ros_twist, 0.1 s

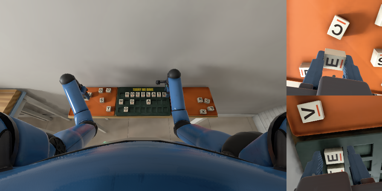R 522 -186 58, 0 0 -100, -100 -7 0, 47. L 479 440 68, 0 0 -100, 1 -100 0, 37. Base. Head 0 62. Camera 95 1 821, 47 0 -88, 0 -100 0

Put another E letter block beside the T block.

right_twist: {linear: {x: -0.013, y: -0.164, z: 0.008}, angular: {x: 0.00, y: 0.00, z: 0.60}}
right_gripper: {position: 0.047}
left_twist: {linear: {x: -0.015, y: -0.284, z: -0.003}, angular: {x: 0.02, y: 0.00, z: -0.80}}
left_gripper: {position: 0.027}
cmd_vel: {linear: {x: 0.000, y: 0.000}, angular: {z: 0.00}}
head: {pan: 0.00, tilt: 0.00}
